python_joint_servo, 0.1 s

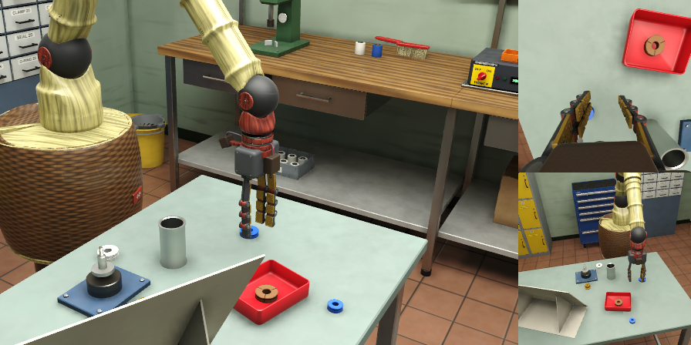R joints 26 25 30 84 0 41 -2, 582 -270 75, 1 -1 -100, -40 -92 1, 58. Torso joints 268. Camera 789 -1364 704, -17 89 -42, 98 19 2
arm.servo_j([0.454, 0.428, 0.526, 1.462, -0.007, 0.707, -0.036])
arm.gripper.move(0.058)
torso.move(0.268)

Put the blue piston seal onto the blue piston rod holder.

arm.servo_j([0.392, 0.364, 0.565, 1.546, 0.000, 0.656, 0.020])
